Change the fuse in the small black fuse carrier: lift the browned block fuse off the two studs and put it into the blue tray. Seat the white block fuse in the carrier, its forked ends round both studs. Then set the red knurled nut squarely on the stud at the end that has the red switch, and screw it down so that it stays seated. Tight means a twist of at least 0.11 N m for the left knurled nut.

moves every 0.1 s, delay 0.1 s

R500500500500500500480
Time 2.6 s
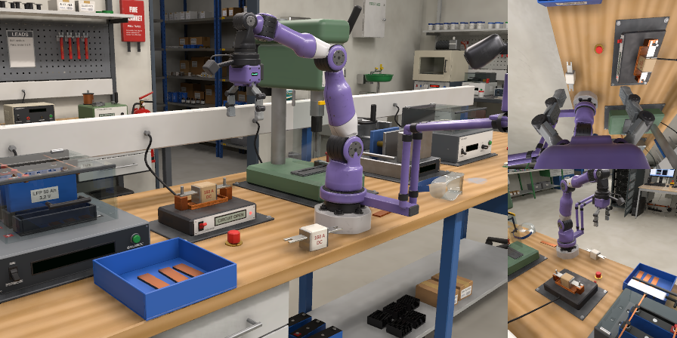C513 R496537550500600500433500574082

R496505507
R490512518
R485519529
R482523536
R483522533
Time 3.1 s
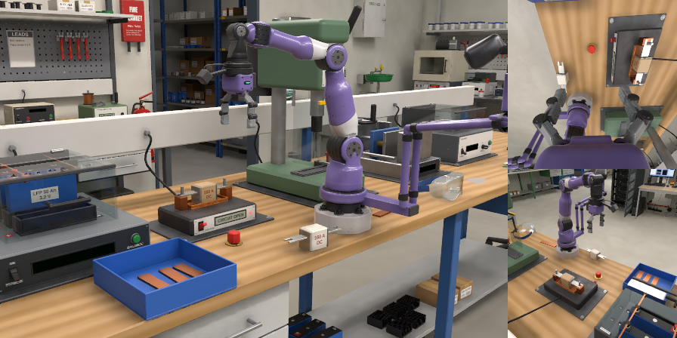C513 R491543559500600499433501574074

R487516524500500502500
R490512517499500502500
R492511516498500501500
R492511516498500502500
R488518521497500504500
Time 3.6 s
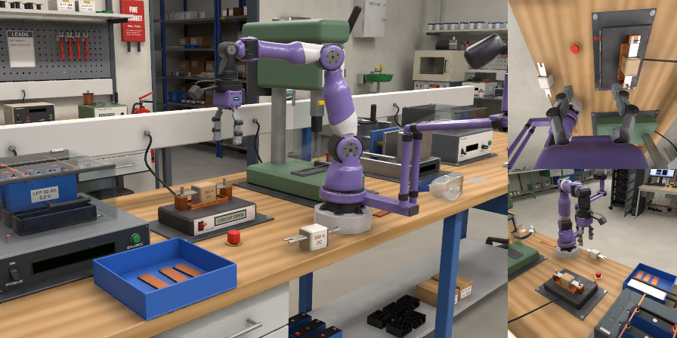C513 R485552571498600498433500574062

R483527528494500507500
R481533533492500510500
R481535533491500511500
R482534531491500511500
R483532530492500511500
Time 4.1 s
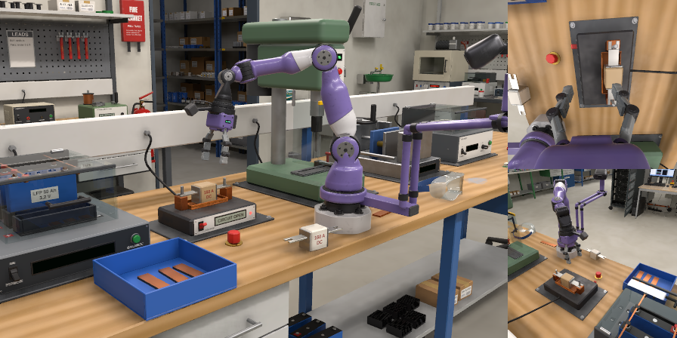C513 R475569587483597483433501574062

R487525524494500509500
R491517516497500506500
R495509508499500503500
hold
hold
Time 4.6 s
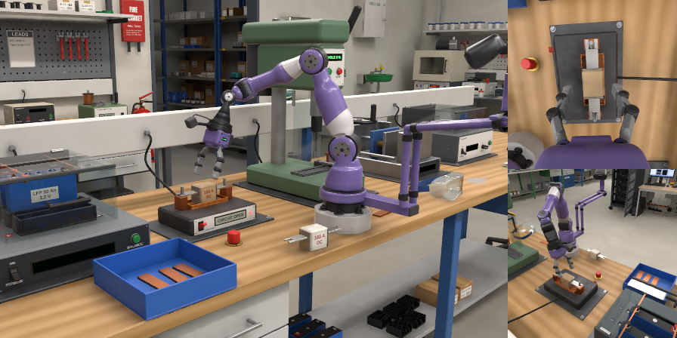C513 R470579597472593474433500574062

R497511498
R495523497
R496525498
R499520499500500500460
R500513499500500500460
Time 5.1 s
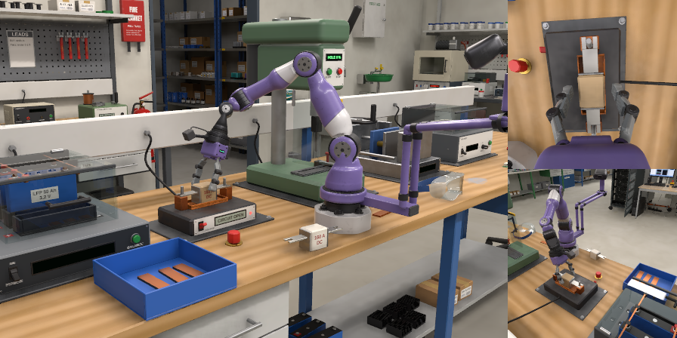C513 R468588596472593475433500574062

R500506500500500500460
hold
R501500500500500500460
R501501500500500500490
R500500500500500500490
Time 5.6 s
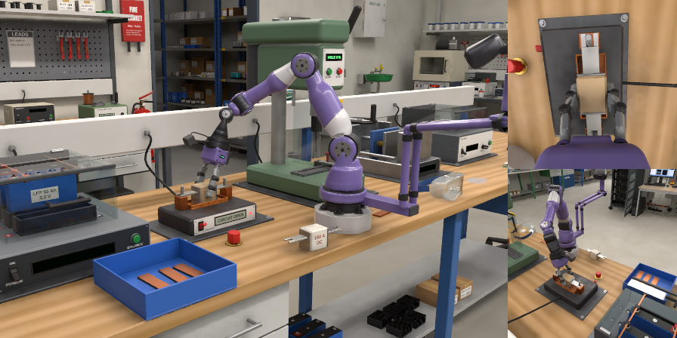C513 R468590596472593475433500574039

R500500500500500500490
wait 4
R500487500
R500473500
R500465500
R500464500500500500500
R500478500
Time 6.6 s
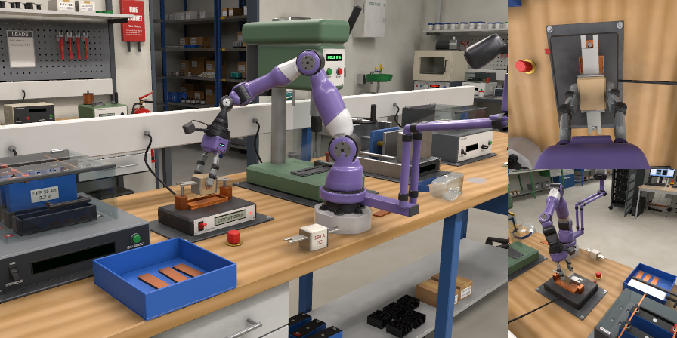C513 R469580596472593475433500574041

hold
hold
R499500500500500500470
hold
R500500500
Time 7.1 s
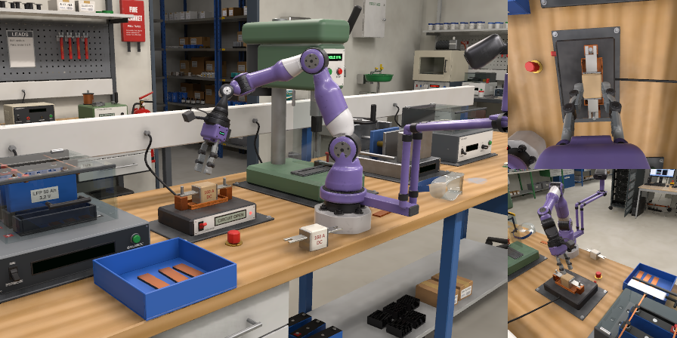C513 R468575596472593475433500574030

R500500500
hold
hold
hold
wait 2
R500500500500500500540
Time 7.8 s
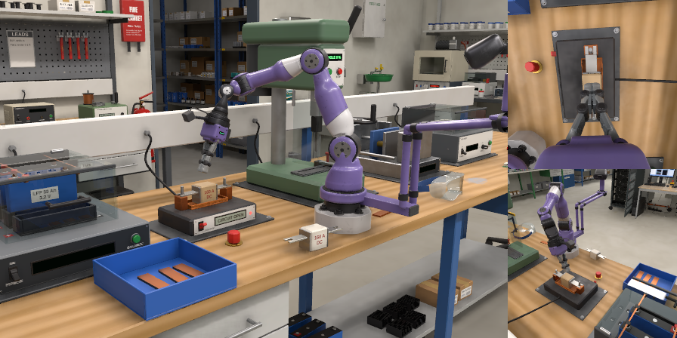C513 R468575596472593475433500574000

R500500500500500500540
R500500500500500500540
R500500500500500500540
R500500500500500500540
R500500500500500500540
R500500500500500500520
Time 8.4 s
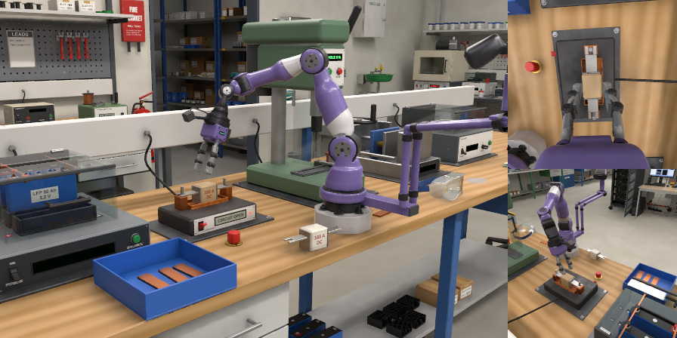C513 R468575596472593475433500574042

hold
hold
R501511500
R501527500500501500500
R501533500
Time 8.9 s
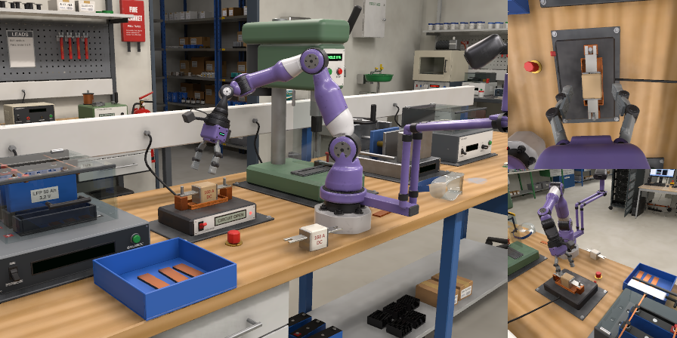C513 R469577596472593475433500574062

R501531500500501500460
R501521500500500500460
R501509500500500500460
R500503500
hold
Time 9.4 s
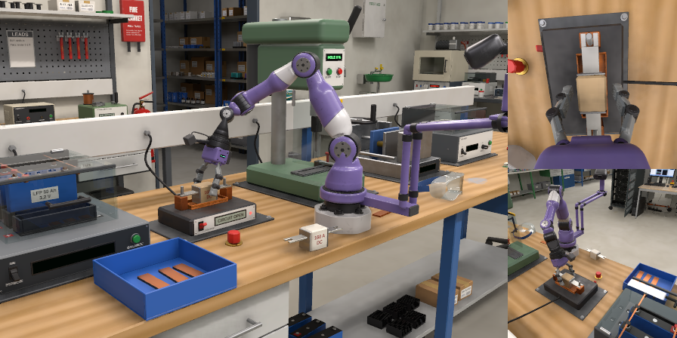C513 R469590596472593475434500575062

R500500500500500500460
R501500500500500500490
R500500500500500500490
R500500500500500500490
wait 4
R500486500
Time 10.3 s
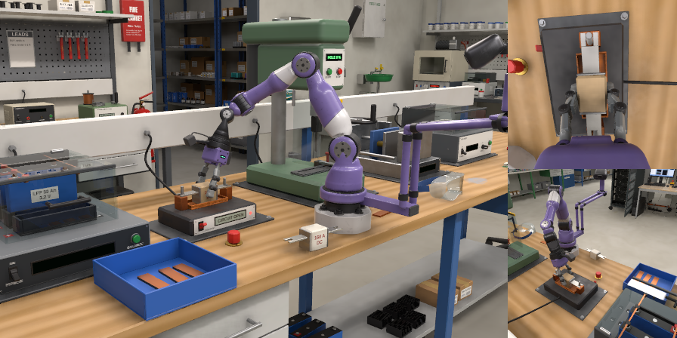C513 R469590596472593475434500575039

R500472500
R500465500
R500465500
R500477500
hold
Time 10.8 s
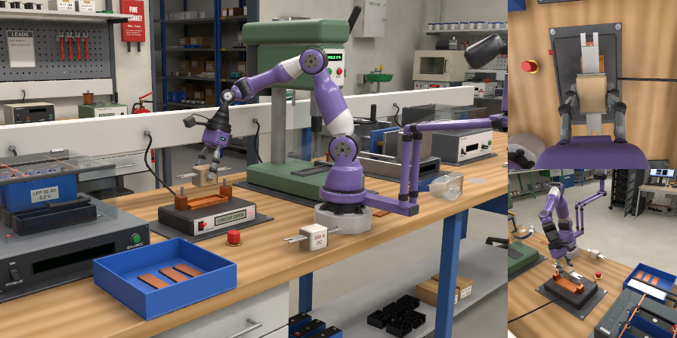C513 R469576596472593475434500575039

R499499500
hold
R500499497
R498497483
R496496466
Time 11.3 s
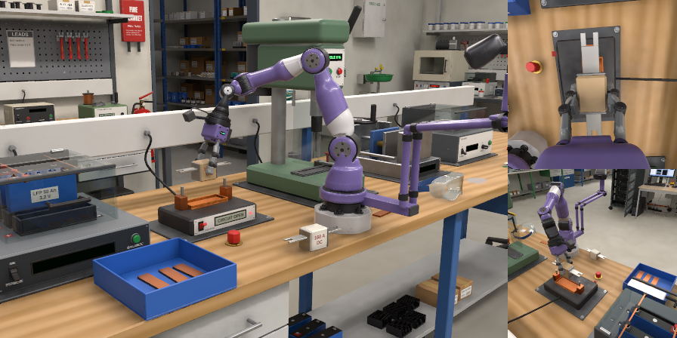C513 R469575595472593475434500575039

R495496456
R495497452
R494498450
R494499450
R495499450499499500500
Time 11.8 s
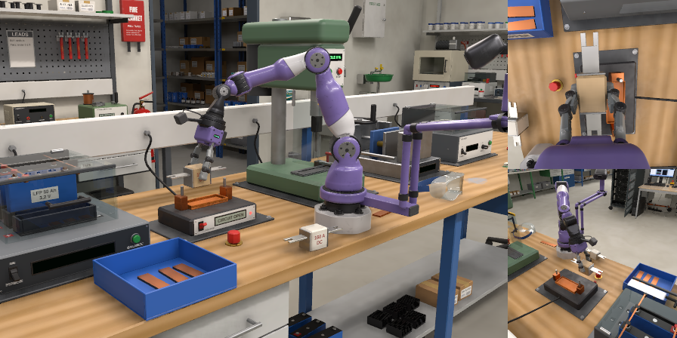C513 R466573571472593476434500575039

R495499450
R494499450
R494499449
R494499449
R494500450
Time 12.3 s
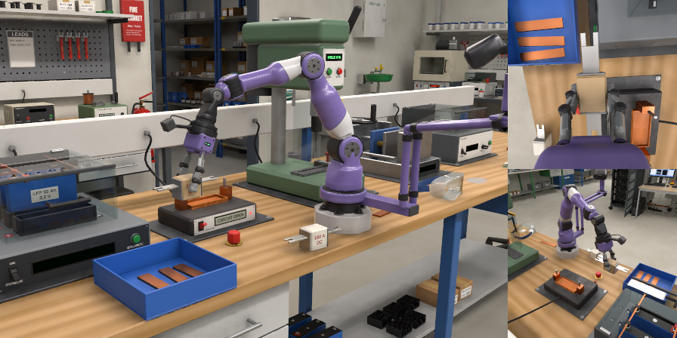C513 R463573543473593475433500574039

R494501450
R494503450499499501500
R494508451
R494513452
R495518455
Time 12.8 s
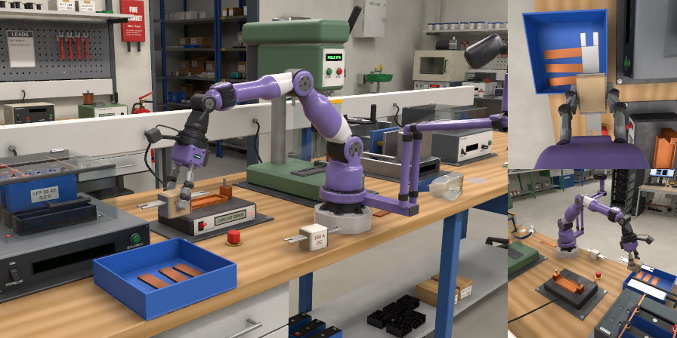C513 R460576516473593475433500574039

R495522459
R496520469
R497514480
R498507490
hold
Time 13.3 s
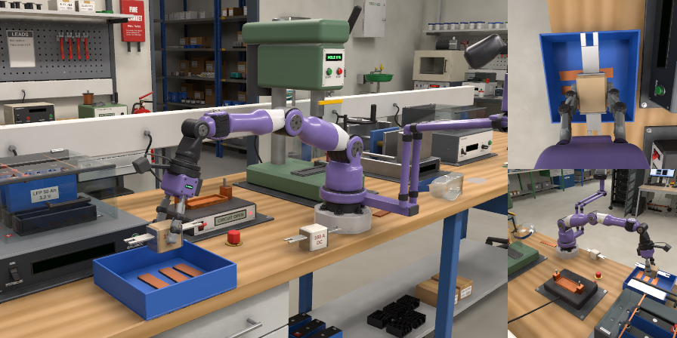C513 R459586497472593475432500574039

hold
hold
R500512500
R500525500
R500528501499500501500
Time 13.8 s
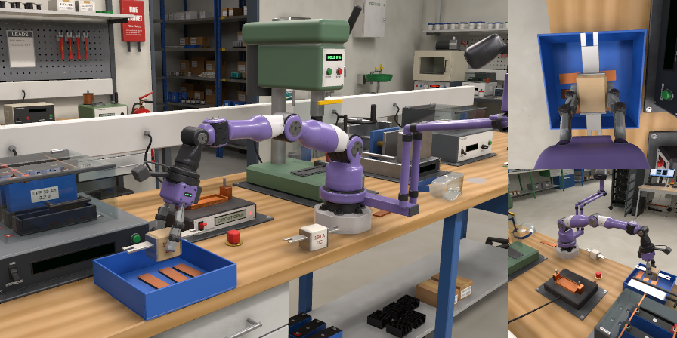C513 R458591496472593475432500574039

R500525501
R500519500
R500514500500500500519
R500507500
hold
